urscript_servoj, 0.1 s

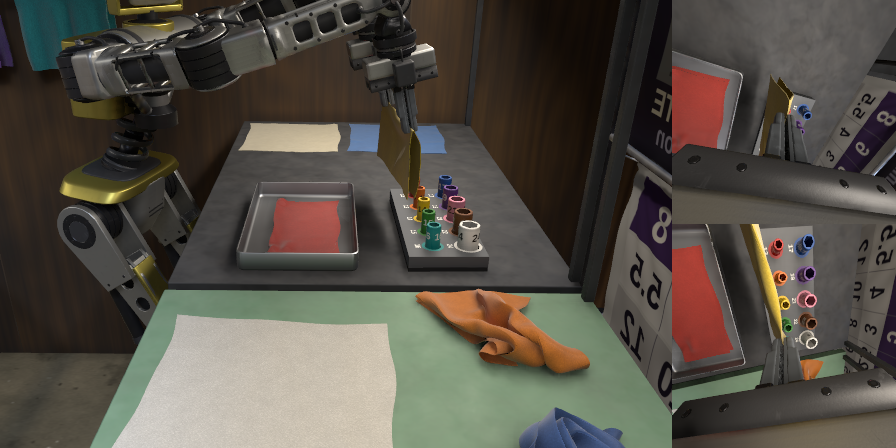R joints 100 18 -76 46 84 -96 -86, 625 -160 214, 20 9 -97, 88 41 22, 2. L joints 114 1 -103 56 -76 91 -12, 550 7 213, 20 9 -98, 89 41 22, 2. Torso joints 368. Base. Camera 809 -1187 507, -26 87 -42, 96 29 1
servoj([1.7477, 0.3077, -1.3348, 0.8075, 1.4744, -1.6724, -1.5014]) # right
rq_move(250) # right
servoj([1.9938, 0.0163, -1.7955, 0.9840, -1.3184, 1.5916, -0.2169]) # left
rq_move(250) # left
set_torso([0.368])
set_base([0.000, 0.000, 0.0000])

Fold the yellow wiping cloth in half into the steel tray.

servoj([1.7489, 0.3019, -1.3357, 0.7995, 1.4736, -1.6730, -1.5038]) # right
rq_move(247) # right
servoj([1.9933, 0.0200, -1.7956, 0.9875, -1.3193, 1.5891, -0.2177]) # left
rq_move(249) # left
set_base([-0.008, 0.000, -0.0865])
